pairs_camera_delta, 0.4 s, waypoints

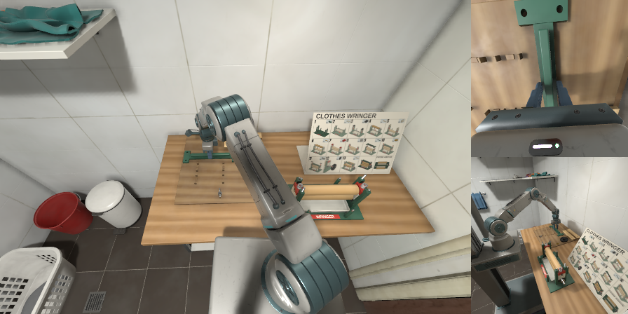R -130 -17 973, 0 62 78, -3 -78 62, 28. Base. Camera 1567, 0 -62 -78

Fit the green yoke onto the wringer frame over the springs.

position x=+0 y=+1 z=+0 grip=-28 | base forward=+0 left=+0 turn_left=+0.0
